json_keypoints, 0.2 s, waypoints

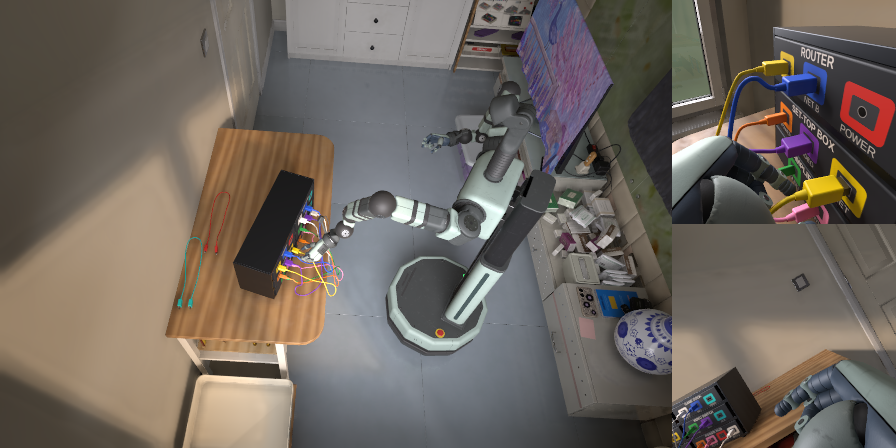R 341 -244 211, 12 99 -10, 99 -11 11, 21, tips 13 16 104, 13 63 105, 5 37 62, -8 34 56. L 577 439 108, 73 10 -67, 17 -98 4, 14, tips 13 -20 104, 13 -58 106, 6 -37 61, -9 -34 55. Base. Camera 113 1187 1658, 22 -50 -83, -88 -48 5
{"right": {"points": [326.3, -362.1, 223.0, 320.6, -241.3, 209.0, 361.4, -246.0, 213.4], "thumb": [12.5, 15.9, 104.4], "index": [12.7, 62.8, 105.3], "middle": [5.5, 36.8, 61.9], "ring": [-8.1, 33.9, 55.5]}, "left": {"points": [489.3, 426.7, 189.0, 580.3, 422.2, 109.0, 574.3, 456.1, 107.7], "thumb": [12.7, -20.4, 104.2], "index": [12.9, -58.1, 105.7], "middle": [5.5, -36.7, 60.8], "ring": [-8.5, -33.8, 55.4]}, "base": [0.0, 0.0, 0.000]}

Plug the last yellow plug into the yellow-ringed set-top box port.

{"right": {"points": [326.2, -362.2, 223.3, 320.6, -241.4, 209.2, 361.4, -246.1, 213.5], "thumb": [12.6, 16.0, 104.4], "index": [12.5, 63.3, 105.3], "middle": [5.5, 36.9, 61.5], "ring": [-8.0, 33.7, 55.2]}, "left": {"points": [488.9, 426.0, 194.6, 579.8, 421.6, 114.6, 573.8, 455.3, 113.2], "index": [12.9, -58.0, 105.1], "middle": [5.5, -36.7, 62.8], "ring": [-8.6, -33.8, 55.5]}}
